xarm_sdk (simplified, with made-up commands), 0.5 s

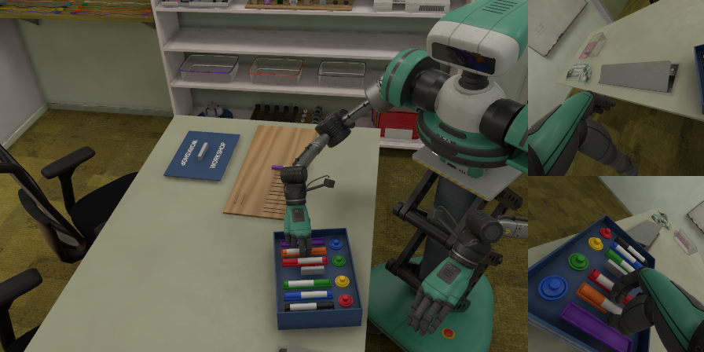R 535 -145 74, 0 0 -100, 58 82 0, 22, tips 15 29 125, 24 65 125, 6 65 126, -10 40 63, -22 39 57. L 552 294 246, 1 0 -100, -100 0 -1, 96, tips 15 12 123, 21 -106 124, 4 -106 125, -13 -107 122, -28 -104 102. Base. Camera 1216 642 1196, -45 -63 -63, -78 62 -6
right.set_servo_cartesian([534.9, -144.9, 73.7, 179.8, 0.1, 144.7])
right.set_gripper_position(192)
right.move_thumb(14.9, 28.5, 124.6)
right.move_index(23.5, 65.2, 125.1)
right.move_middle(6.4, 65.2, 125.8)
right.move_ring(-10.0, 39.7, 63.0)
right.move_little(-21.9, 39.5, 56.7)
left.set_servo_cartesian([551.8, 293.8, 245.8, -179.4, -0.1, -90.0])
left.set_gripper_position(850)
left.move_thumb(15.0, 12.0, 123.1)
left.move_index(21.1, -105.7, 124.2)
left.move_middle(4.0, -106.2, 125.3)
left.move_ring(-12.5, -106.9, 121.5)
left.move_little(-28.1, -104.4, 102.2)
base.move(0.0, 0.0, 0.0)

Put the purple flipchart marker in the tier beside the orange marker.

right.set_servo_cartesian([509.9, -182.3, 102.1, 179.8, 0.2, 143.3])
right.set_gripper_position(258)
right.move_thumb(14.9, 24.6, 124.6)
right.move_index(23.5, 68.1, 126.1)
right.move_middle(6.4, 69.1, 125.8)
right.move_ring(-10.0, 40.0, 65.7)
right.move_little(-21.7, 39.4, 58.3)
left.set_servo_cartesian([551.7, 293.8, 245.9, -179.4, -0.1, -90.0])
base.move(0.1, 0.0, 0.0)
